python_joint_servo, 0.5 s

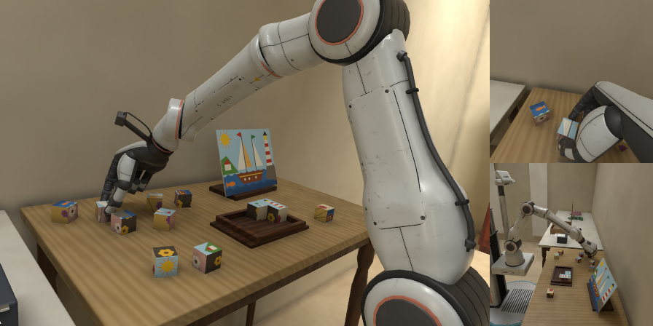R joints 0 19 102 26 23 -10, 745 90 40, 9 39 -91, 97 -23 0, 27, tips 21 33 176, 21 101 178, 9 62 105, -14 57 94, -30 56 84. Torso joints 335. Base. Camera -23 416 349, 69 -70 -21, -69 -71 11
arm.servo_j([-0.001, 0.332, 1.775, 0.449, 0.398, -0.180])
arm.gripper.move(0.027)
arm.move_thumb(0.021, 0.033, 0.176)
arm.move_index(0.021, 0.101, 0.178)
arm.move_middle(0.009, 0.062, 0.105)
arm.move_ring(-0.014, 0.057, 0.094)
arm.move_little(-0.030, 0.056, 0.084)
torso.move(0.335)
base.move(0.000, 0.000, 0.000)

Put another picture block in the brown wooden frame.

arm.servo_j([-0.001, 0.331, 1.775, 0.447, 0.399, -0.178])
arm.gripper.move(0.003)
arm.move_thumb(0.023, 0.056, 0.172)
arm.move_index(0.024, 0.078, 0.173)
arm.move_middle(0.009, 0.061, 0.100)
arm.move_ring(-0.014, 0.057, 0.089)
arm.move_little(-0.029, 0.056, 0.080)
